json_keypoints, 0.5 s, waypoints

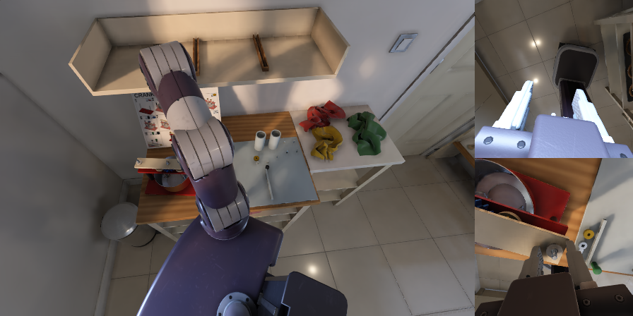R 294 -379 189, 0 0 -100, -62 -78 0, 36. L 261 249 293, 0 0 -100, 0 -100 0, 60. Base. Head -67 58. Camera -31 -64 897, 21 -48 -85, -92 -40 0
{"right": {"points": [294.3, -379.2, 308.5, 311.3, -357.4, 188.4, 276.5, -401.1, 188.6]}, "left": {"points": [260.9, 249.1, 412.7, 260.7, 209.0, 292.7, 260.7, 289.0, 292.7]}, "base": [0.0, 0.0, 0.000], "head": [-1.161, 1.013]}

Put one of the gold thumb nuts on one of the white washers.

{"right": {"points": [273.9, -400.9, 337.9, 291.5, -379.6, 217.8, 255.9, -422.7, 217.9]}, "left": {"points": [260.6, 249.6, 412.7, 260.4, 209.5, 292.7, 260.4, 289.5, 292.7]}, "base": [0.2, 0.0, 0.000], "head": [-1.159, 1.012]}
